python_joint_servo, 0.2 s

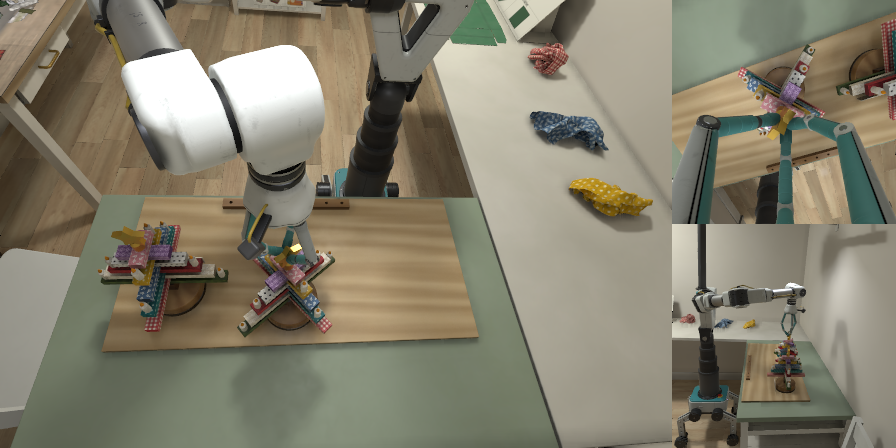R joints 116 50 -108 79 -76 93 -14, 589 -291 255, 0 1 -100, -76 -65 -1, 2, tips 0 -11 197, 0 5 198, -3 5 197. Torso joints 333. Base. Camera 823 -270 740, -51 11 -85, 6 99 9
arm.servo_j([2.028, 0.878, -1.880, 1.378, -1.323, 1.626, -0.245])
arm.gripper.move(0.002)
arm.move_thumb(0.000, -0.011, 0.197)
arm.move_index(0.000, 0.005, 0.198)
arm.move_middle(-0.003, 0.005, 0.197)
torso.move(0.333)
base.move(0.000, 0.000, 0.000)

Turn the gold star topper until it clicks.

arm.servo_j([2.008, 0.880, -1.885, 1.382, -1.331, 1.605, -0.246])
arm.gripper.move(0.071)
arm.move_thumb(0.000, 0.027, 0.178)
arm.move_index(-0.044, -0.025, 0.162)
arm.move_middle(0.041, -0.024, 0.164)
